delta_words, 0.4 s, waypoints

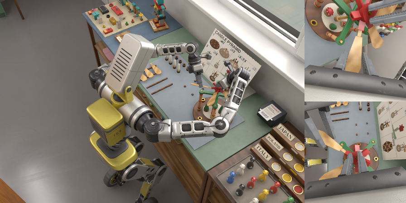R 318 1223 1084, -36 82 45, 77 0 63, 13. L 216 1230 1093, 22 81 -54, 9 -57 -82, 36. Base. Camera 1508, -3 78 62, 100 4 0

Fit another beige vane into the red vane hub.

R left 1 down 3 away 1 tipaway 0 L right 7 down 13 near 8 tipaway 1 ccw 7 tipright 9 close 10 B500500500
